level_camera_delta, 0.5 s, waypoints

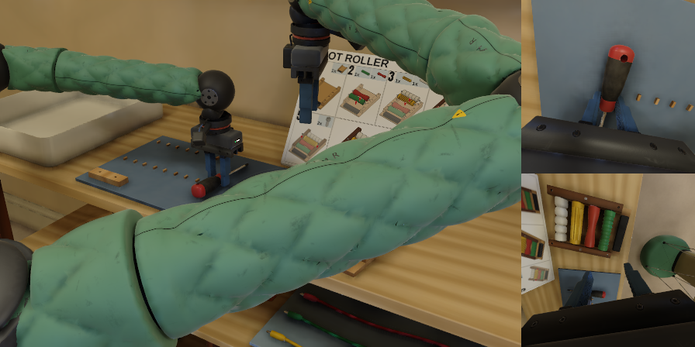R 84 348 964, 0 100 1, -24 1 -97, 56. L -97 585 1168, 1 100 1, -84 0 55, 27. Base. Camera 611, 0 44 90, 100 0 0

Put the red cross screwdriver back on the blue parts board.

R500500500 L500499500501500500517 B500500500
